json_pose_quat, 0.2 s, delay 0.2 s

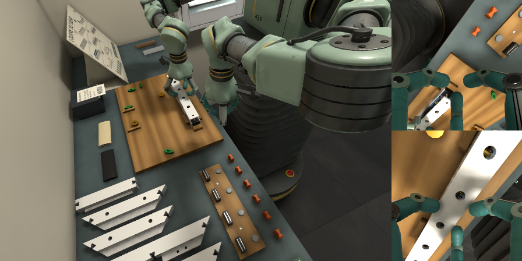R 385 -85 828, 1 0 -100, -100 2 -1, 41, tips 0 -34 134, 23 13 132, -21 13 131. L 349 162 904, 0 0 -100, 39 92 0, 22, tips 0 19 133, 17 -10 133, -17 -10 132. Base. Camera 558 547 1368, -20 -61 -77, -91 40 -8
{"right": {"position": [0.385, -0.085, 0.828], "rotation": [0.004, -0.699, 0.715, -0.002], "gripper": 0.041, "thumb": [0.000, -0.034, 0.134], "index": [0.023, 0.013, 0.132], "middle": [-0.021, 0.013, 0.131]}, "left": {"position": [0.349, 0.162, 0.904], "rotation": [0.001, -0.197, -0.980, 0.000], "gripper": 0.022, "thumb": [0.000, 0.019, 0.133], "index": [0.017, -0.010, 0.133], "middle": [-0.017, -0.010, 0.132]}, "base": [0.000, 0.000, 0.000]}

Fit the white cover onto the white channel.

{"right": {"position": [0.384, -0.085, 0.822], "rotation": [0.017, -0.702, 0.711, -0.019], "gripper": 0.026, "thumb": [0.000, -0.026, 0.131], "index": [0.020, 0.009, 0.130], "middle": [-0.022, 0.009, 0.131]}, "left": {"middle": [-0.016, -0.010, 0.132]}}
